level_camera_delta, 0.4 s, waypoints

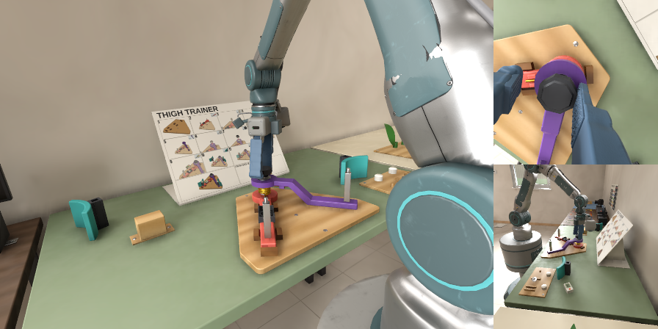R 37 226 684, -2 100 0, 40 1 92, 63. Base. Camera 321, -2 29 96, 100 7 0

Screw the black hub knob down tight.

R498499510501468498500 B500500500
